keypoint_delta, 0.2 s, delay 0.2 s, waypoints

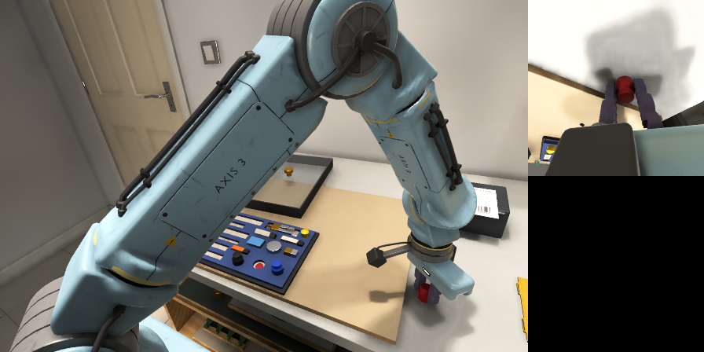R 240 480 387, 0 100 -1, 24 -1 -97, 23. Base. Camera 499, -6 48 88, 99 12 0

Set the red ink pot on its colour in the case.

R500494500506500477494500523
